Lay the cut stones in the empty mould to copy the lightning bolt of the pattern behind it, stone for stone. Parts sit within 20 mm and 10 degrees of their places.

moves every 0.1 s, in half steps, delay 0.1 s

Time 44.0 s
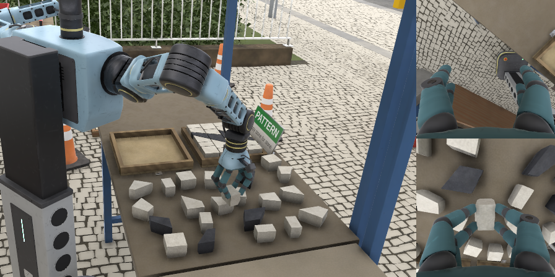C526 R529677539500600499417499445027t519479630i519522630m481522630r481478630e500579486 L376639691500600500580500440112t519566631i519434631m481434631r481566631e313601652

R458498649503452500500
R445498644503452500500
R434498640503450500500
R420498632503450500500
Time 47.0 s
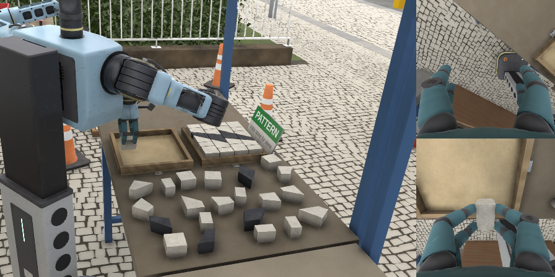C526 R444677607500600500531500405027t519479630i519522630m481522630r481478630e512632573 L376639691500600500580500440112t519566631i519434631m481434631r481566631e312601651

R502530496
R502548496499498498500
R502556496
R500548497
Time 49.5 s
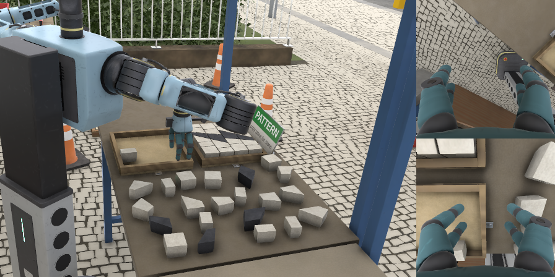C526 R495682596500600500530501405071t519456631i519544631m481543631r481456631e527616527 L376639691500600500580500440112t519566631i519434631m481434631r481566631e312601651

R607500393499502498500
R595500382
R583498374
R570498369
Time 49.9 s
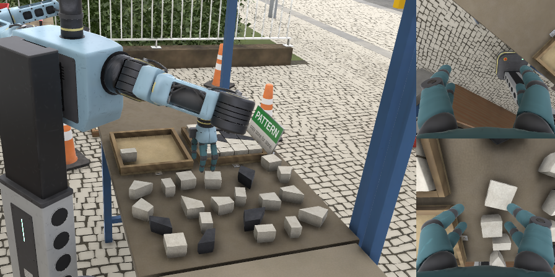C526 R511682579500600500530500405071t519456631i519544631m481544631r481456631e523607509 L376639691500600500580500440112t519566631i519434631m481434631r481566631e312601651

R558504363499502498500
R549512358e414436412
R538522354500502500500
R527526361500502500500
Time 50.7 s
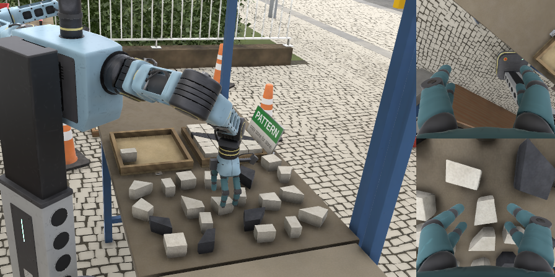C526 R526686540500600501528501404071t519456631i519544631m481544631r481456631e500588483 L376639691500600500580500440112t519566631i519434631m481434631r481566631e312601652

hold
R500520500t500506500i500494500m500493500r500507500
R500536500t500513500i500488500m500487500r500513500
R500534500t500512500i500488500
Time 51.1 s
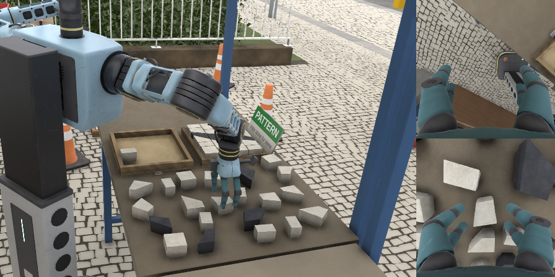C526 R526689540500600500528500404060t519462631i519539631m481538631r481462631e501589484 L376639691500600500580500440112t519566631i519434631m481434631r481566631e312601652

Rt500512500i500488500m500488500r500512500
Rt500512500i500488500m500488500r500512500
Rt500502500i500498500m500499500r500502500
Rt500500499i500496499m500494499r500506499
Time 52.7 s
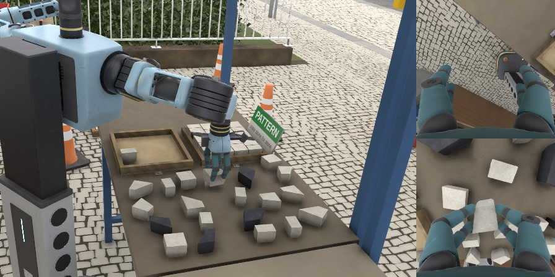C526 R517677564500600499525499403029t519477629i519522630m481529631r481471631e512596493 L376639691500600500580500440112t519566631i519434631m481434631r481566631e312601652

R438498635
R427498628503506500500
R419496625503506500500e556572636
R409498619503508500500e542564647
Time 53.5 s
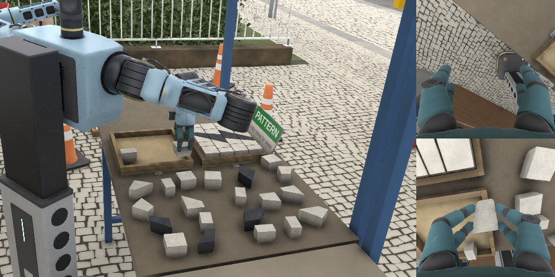C526 R490677604501600499517499401029t519477629i519522630m481529631r481471631e528618535 L376639691500600500580500440112t519566631i519434631m481434631r481566631e312601651

R386500582503506500500e467536636
R417500553503504500500
R456498526
hold
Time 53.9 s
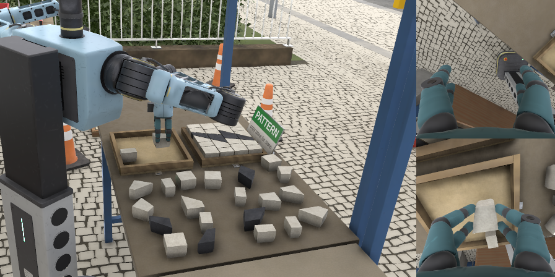C526 R471677617501600499514499401029t519477629i519522630m481529631r481471631e522625560 L375639692500600500580500440112t519566631i519434631m481434631r481566631e312601651

hold
hold
hold
hold
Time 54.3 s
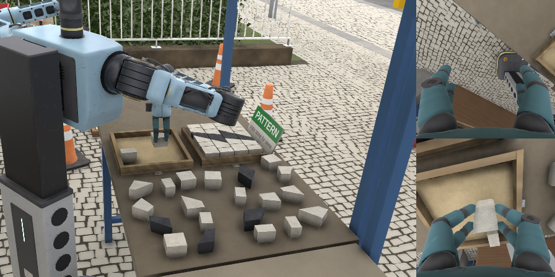C526 R471677617500600500514500401029t519477629i519522630m481529631r481471631e522625560 L376639691500600500580500440112t519566631i519434631m481434631r481566631e312601651

R500514497
R503530497
R503550495
R502556496
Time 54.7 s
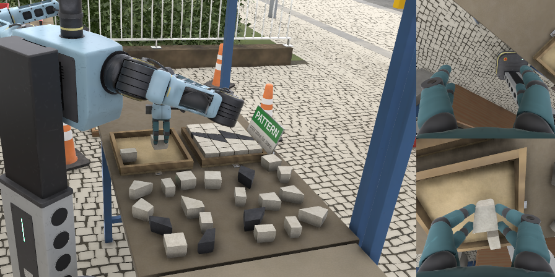C526 R471681617500600500514500401029t519477629i519522630m481529631r481471631e522626560 L376639691500600500580500440112t519566631i519434631m481434631r481566631e312601651

R500548497
R500534497
hold
hold
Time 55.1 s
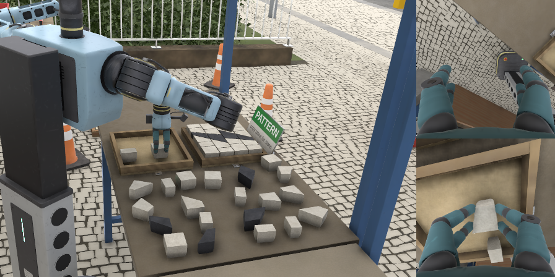C526 R472689617500600500514500401029t519477629i519522630m481529631r481471631e521629559 L376639691500600500580500440112t519566631i519434631m481434631r481566631e312601651

hold
hold
R499500498t500504499i500493498m500488497r500512497
R499500498500498500500t500501500i500501500m500499500r500501500
Rt500498500i500502500m500502500r500498500
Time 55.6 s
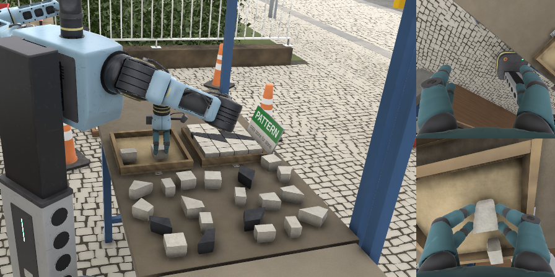C526 R471690617500600500514500401030t519477630i519523630m481530631r481470631e521629559 L376639691500600500580500440112t519566631i519434631m481434631r481566631e312601651

Rt500496500i500504500m500504500r500496500
Rt500488501i500512501m500510500r500490500
R500494497t500476501i500525501m500522500r500477500
R500470497t500476501i500525501r500480500
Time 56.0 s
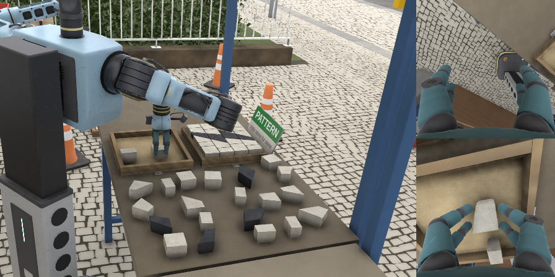C526 R471689617500600500515500401055t519463631i519535631m481540631r481460631e521629559 L376639691500600500580500440112t519566631i519434631m481434631r481566631e312601651

R509446492r500487500
R544452466500494500500t500493500
R584472438500490500500m500502500
R613492417500484500500i500502500
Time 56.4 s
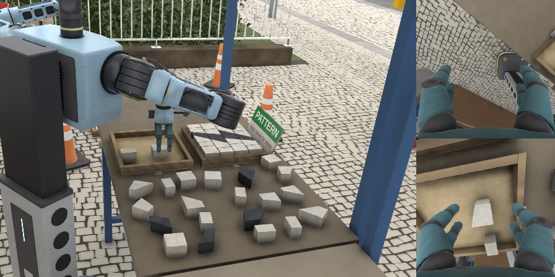C526 R478682613500600500517500402088t519447631i519552631m481553631r481447631e524624552 L375639692500600500580499440112t519566631i519434631m481434631r481566631e312601651

R624498408498482501500
R625500407498482501500
R625500407500482500500
R626498408500480500500
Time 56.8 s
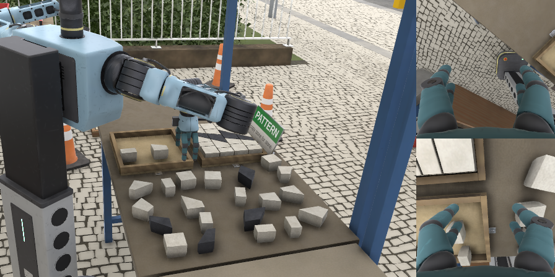C526 R500682598499600500528501404090t519447631i519553631m481553631r481447631e527616527 L376639691500600500580500440112t519566631i519434631m481434631r481566631e312601651

R626498408499480498500
R625500407499480498500
R625500407499482498500
R626500408499482498500
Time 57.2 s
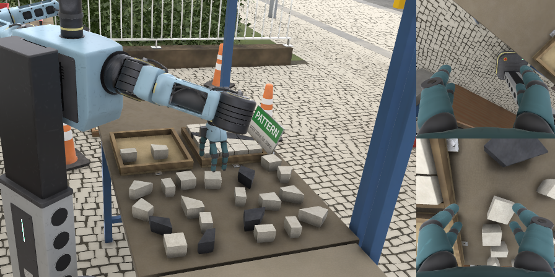C526 R520682585499600500538500407090t519447631i519553631m481553631r481447631e524609512 L376639691500600500580500440112t519566631i519434631m481434631r481566631e312601651

R625498409500480497500
R625498409500480497500
R624498408500480497500
R625498407499480498500
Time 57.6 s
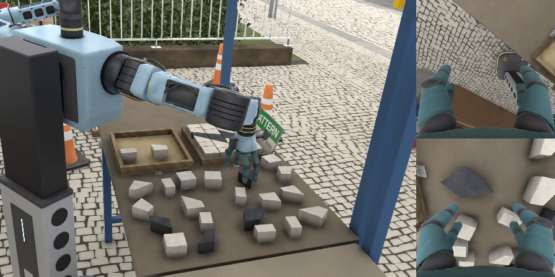C526 R546682568499600500549501413090t519447631i519553631m481553631r481447631e518602501 L376639691500600500580500440112t519566631i519434631m481434631r481566631e312601651

R625500409499480498500
R625500409499480498500
R625502409499482498500
R625506409500482497500
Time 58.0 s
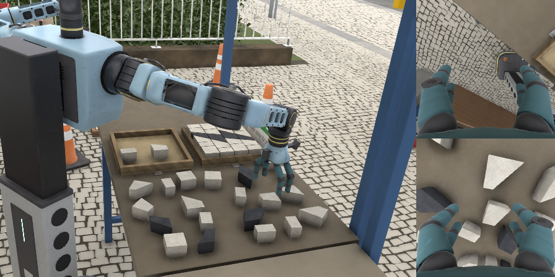C526 R568682552499600500559501419090t519447631i519553631m481553631r481447631e518601501 L376639691500600500580500440112t519566631i519434631m481434631r481566631e312601651

R623512411500480497500
R623520411500480497500
R616526414499482498500
R578522441499486498500e532534570
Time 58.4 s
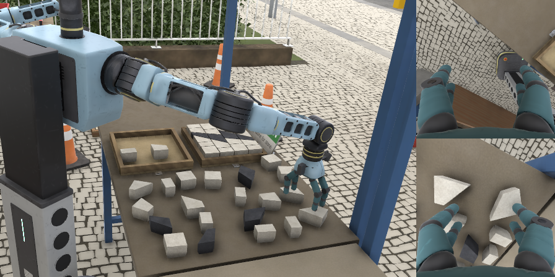C526 R588684539499600501567501426090t519447631i519553631m481553631r481447631e522605506 L376639691500600500580500440112t519566631i519434631m481434631r481566631e312601651

R538512471
hold
R500498500497500497500
hold
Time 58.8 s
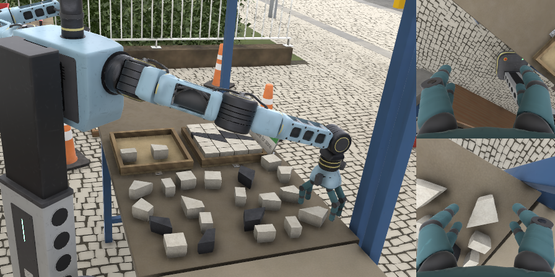C526 R596687533499600501570501429090t519447631i519553631m481553631r481447631e525610515 L376639691500600500580500440112t519566631i519434631m481434631r481566631e312601651

hold
R498518504t500506500i500495500m500494500r500505500
R498532504t500512500i500489500m500488500r500511500
R497530503t500512500i500489500m500488500r500511500
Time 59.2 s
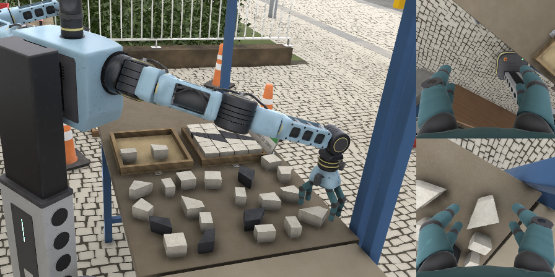C526 R596689534500600500570500429080t519453631i519549631m481548631r481451632e525611516 L376639691500600500580500440112t519566631i519434631m481434631r481566631e312601651

R497516500t500512500i500489500m500489500r500511500
Rt500512500i500489500m500488500r500511500
R497500500t500512500i500489500m500488500r500511500
Rt500510500i500488500m500488500r500499500
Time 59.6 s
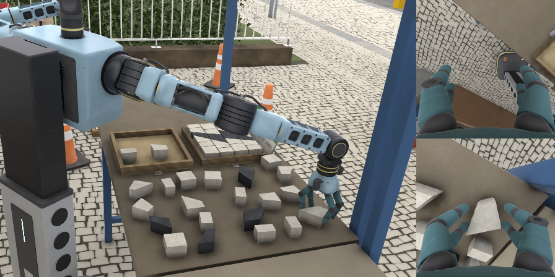C526 R596692534500600500570500429055t519467631i519537631m481537631r481461632e526612517 L376639691500600500580500440112t519566631i519434631m481434631r481566631e312601651

Rt500505500i500489500m500501500
Rt500503500i500494500
Ri500498499m500497499r500502499
Rt500506498i500493498m500488498r500510499
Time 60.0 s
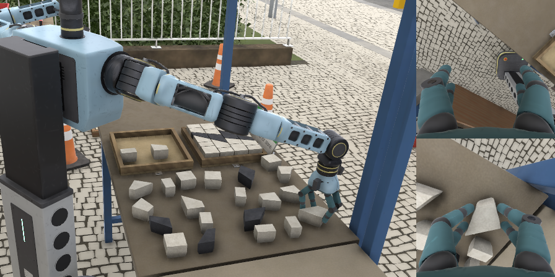C526 R596692534500600500570500429036t519474631i519526631m481535631r481460631e526612517 L376639691500600500580500440112t519566631i519434631m481434631r481566631e312601651

R497496500t500512496i500484495m500479496r500520497
R497486500t500515495i500478493m500474494r500526496
R496470501i500480493
R486442509m500475493
R469422523500496500500t500512496
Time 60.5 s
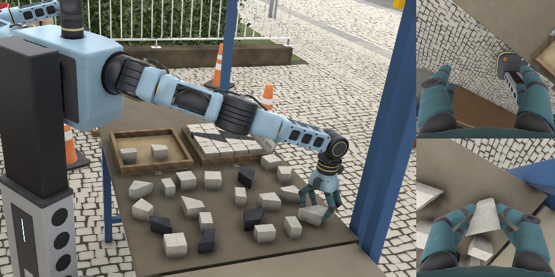C526 R596690534500600500570500429030t519478630i519523630m481533631r481462631e525611516 L376639691500600500580500440112t519566631i519434631m481434631r481566631e312601651

R440424550500480500500
R411442574500460500500
R392468589500446500500
R385484596501440502500
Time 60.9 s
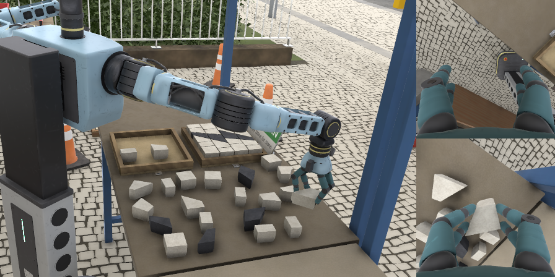C526 R585678543501600499580499440030t519477630i519523630m481533631r481462631e521603504 L376639691500600500580500440112t519566631i519434631m481434631r481566631e312601651

R383494600501440502500
R383496600501438502500
R383498600501438502500
R384498599500438503500
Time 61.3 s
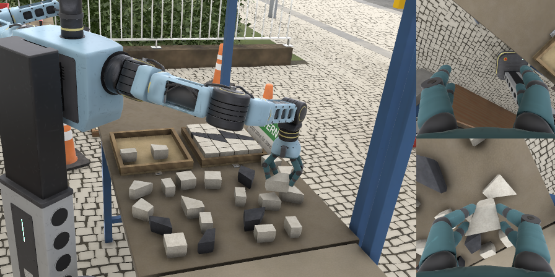C526 R568677558501600499595499467030t519477630i519523630m481533631r481462631e519602501 L376639691500600500580500440112t519566631i519434631m481434631r481566631e312601652

R383498600501438504500
R384498599500438503500
R384498599501438502500
R383498597501440502500
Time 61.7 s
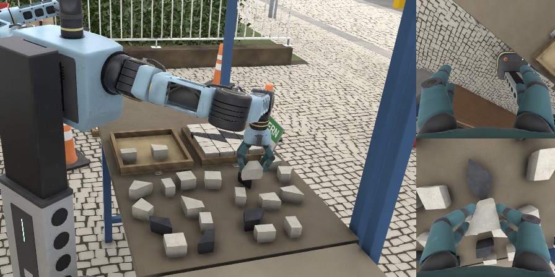C526 R547677574501600499600499504030t519477630i519523630m481533631r481462631e521604505 L376639691500600500580500440112t519566631i519434631m481434631r481566631e312601651

R383498597501440502500e529528567
R383498597501440502500e530528577
R386496597501438502500e528530594
R386496597501438502500e524530605
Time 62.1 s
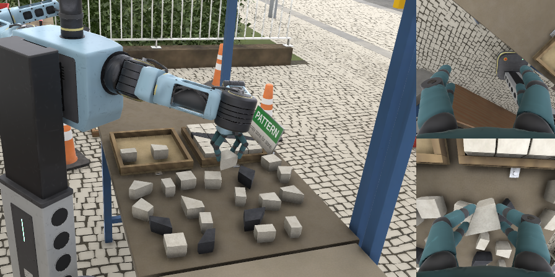C526 R524677593501600500590499544030t519477630i519523630m481533631r481462631e527610520 L376639691500600500580500440112t519566631i519434631m481434631r481566631e312601651

R386498597501440502500
R387498596501440502500
R386498594501440502500
R386496594501440502500
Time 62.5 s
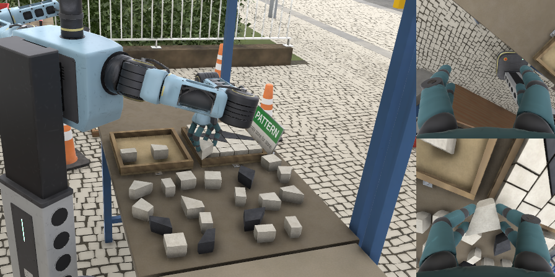C526 R507677608501600500571500571030t519477630i519523630m481533631r481462631e529614535 L376639691500600500580500440112t519566631i519434631m481434631r481566631e312601651

R386496594501440502500
R387496596500440500500
R387498596501440502500
R387498596501440502500
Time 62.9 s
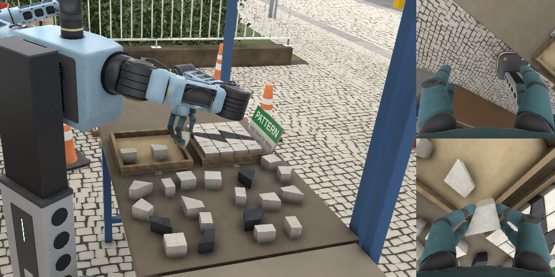C526 R486677624500600499541501591030t519477630i519523630m481533631r481462631e525619559 L376639691500600500580500440112t519566631i519434631m481434631r481566631e312601651

R386500594501440502500
R392500589503442500500
R425500560503460500500
R463498531503480500500
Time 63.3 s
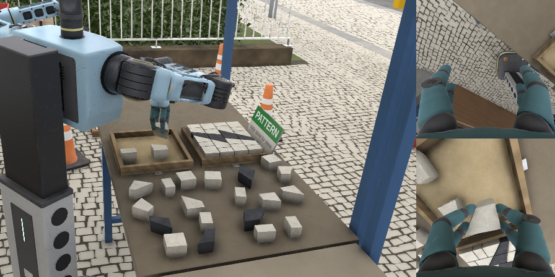C526 R466678641500600499505501600030t519477630i519523630m481533631r481462631e512620580 L376639691500600500580500440112t519566631i519434631m481434631r481566631e312601651

hold
hold
R502496496
hold
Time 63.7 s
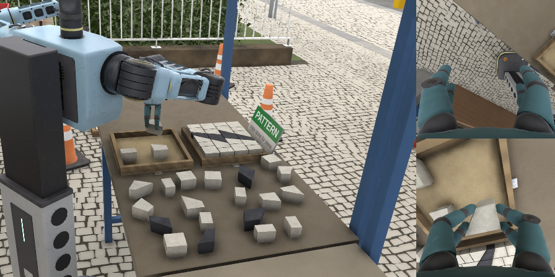C526 R461678645500600500496500600030t519477630i519523630m481533631r481462631e509620585 L376639691500600500580500440112t519566631i519434631m481434631r481566631e312601651

hold
R500512497500498500500
R501530494500496500500
R502548493500496500500
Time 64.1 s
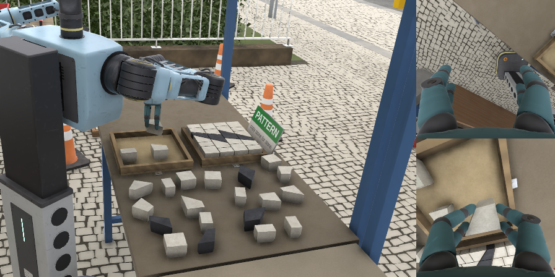C526 R461678645500600500496500600030t519477630i519523630m481533631r481462631e509620585 L375639691500600500580500440112t519566631i519434631m481434631r481566631e312601651

R502556496
R500548497t500511497i500482494m500475493r500524495
R499532496
R500514497
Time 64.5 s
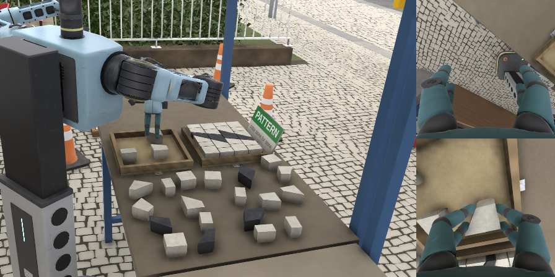C526 R461688645500600499495501600030t519477630i519523630m481533631r481462631e507624584 L376639691500600500580500440112t519566631i519434631m481434631r481566631e312601651

hold
R500500497
hold
hold
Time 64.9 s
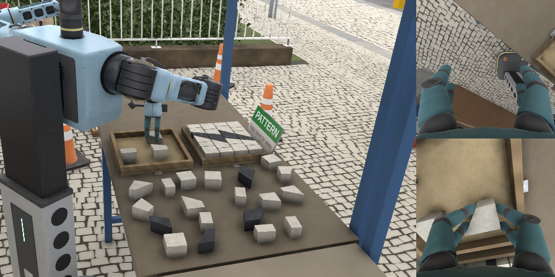C526 R461690645500600500495500600030t519477630i519523630m481533631r481462631e507624584 L376639691500600500580500440112t519566631i519434631m481434631r481566631e312601651

R500498497500498500500t500509498i500486496m500481496r500519497
R500498497500496500500t500503499i500495499m500493499r500506499
Rt500499500i500501500m500501500r500499500
Rt500497500i500503500m500503500r500497500
Rt500495500i500505500m500505500r500496500
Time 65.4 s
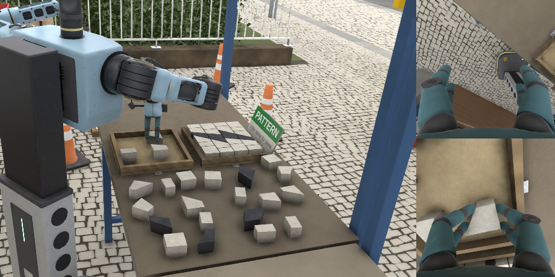C526 R461690645500600500493500600033t519476630i519525631m481535631r481460631e507624584 L376639691500600500580500440112t519566631i519434631m481434631r481566631e312601651

R500494497t500478500i500522500m500517500r500484500
R500470497m500514500
R506446495500506500500t500485500i500515500m500507500r500492500
R529450489500534500500t500495500r500502500
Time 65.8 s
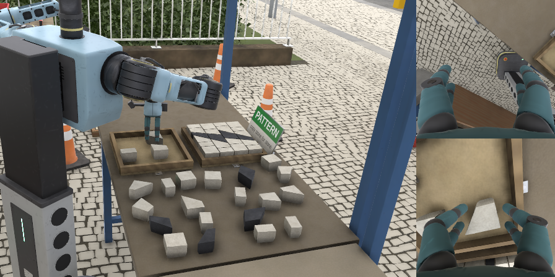C526 R461687644500600500493500600071t519456631i519543631m481548631r481447631e508622584 L376639691500600500580500440112t519566631i519434631m481434631r481566631e312601651

R556470480501566502500r500507500
R575490474500586500500m500499500
R582498471500594500500i500501500
R582500471500594500500
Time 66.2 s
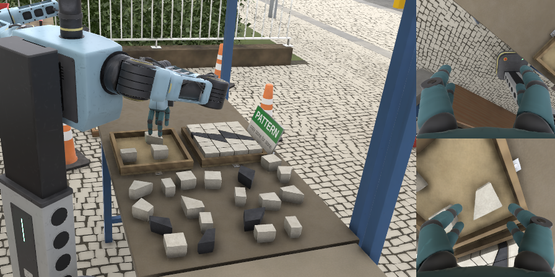C526 R469682642500600500524500597076t519453631i519546631m481548631r481451631e513621579 L376639691500600500580500440112t519566631i519434631m481434631r481566631e312601651

R582500471500594500500
R582500471500594500500
R582500471499594498500
R582500471499594498500
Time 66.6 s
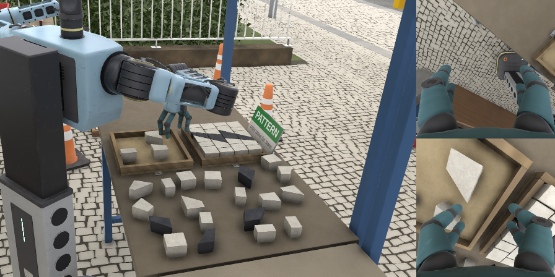C526 R485682638499600500578500563077t519453631i519546631m481547631r481453631e520622568 L376639691500600500580500440112t519566631i519434631m481434631r481566631e312601651

R582498471499594498500
R582498471500594500500
R582498471500594500500
R582500471500594500500
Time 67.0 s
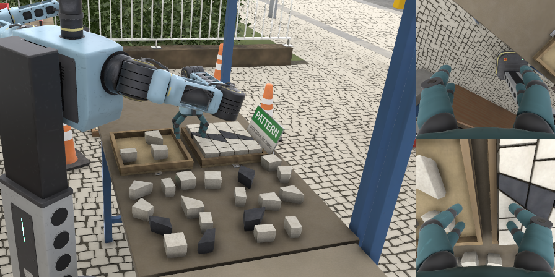C526 R500682634499600500599501511077t519453631i519546631m481547631r481453631e523622559 L376639691500600500580500440112t519566631i519434631m481434631r481566631e312601651

R584500472500594497500
R582500471500594497500
R582500471499594498500
R582500471500594500500
